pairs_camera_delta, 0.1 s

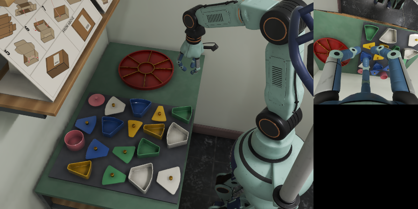R 142 -155 1271, 0 64 77, -53 65 -54, 26, tips 0 -22 147, 18 11 146, -18 11 146. Base. Camera 1177, 0 -64 -77

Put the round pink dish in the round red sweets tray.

position x=+1 y=-1 z=+1 rotation rx=-0.1 ry=-0.1 rz=+0.1 grip=+1 thumb thumb_x=+0 thumb_y=+1 thumb_z=-1 index index_x=+1 index_y=-1 index_z=+0 middle middle_x=-1 middle_y=-1 middle_z=+0 | base forward=+10 left=+13 turn_left=+0.3
